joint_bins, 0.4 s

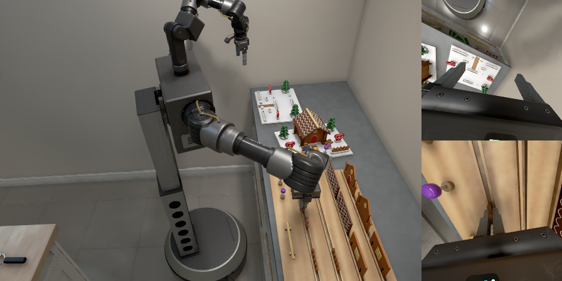R joints 88 54 -124 107 -56 -11 -114, 434 -399 51, 1 -1 -100, 96 -27 1, 7. L joints -31 130 24 114 -64 25 139, 440 455 333, 0 0 -100, 0 100 0, 110. Torso joints 906. Base. Camera -38 -1099 1189, 11 73 -67, 97 -24 -10

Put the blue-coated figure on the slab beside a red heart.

138 132 130 137 118 132 133 9 128 128 128 128 128 128 128 255 128 128 128 128
